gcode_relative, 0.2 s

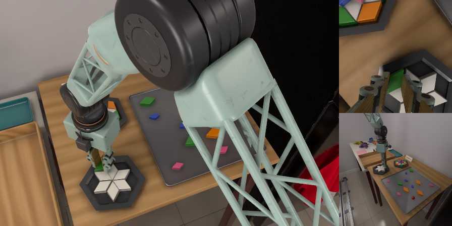R 728 283 52, 0 0 -100, -71 -70 0, 26. Camera 184 319 1026, 53 -25 -81, -38 -92 4

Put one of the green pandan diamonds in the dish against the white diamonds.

G91 G1 X-1.1 Y-0.5 Z-1.0 A0.0 B0.0 C0.0 S40.1
